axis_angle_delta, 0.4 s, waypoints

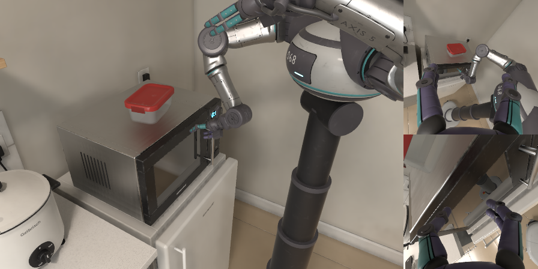R 291 -225 1139, 53 -58 -62, -82 -19 -53, 48, tips 0 -33 96, 8 26 97, -8 26 97. L 315 107 1577, 9 -92 -37, -88 -25 42, 83, tips 0 50 96, 8 -49 97, -8 -49 97. Camera 495 598 1671, -21 -82 -54, -97 24 1

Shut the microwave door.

right position: -1.9 1.9 1.6; rotation: -0.27 -0.29 -0.92 0.1; gripper: 4.5; thumb: 0.0 0.4 0.0; index: 0.0 0.1 0.0; middle: 0.0 0.1 0.0
left position: 0.0 0.0 0.0
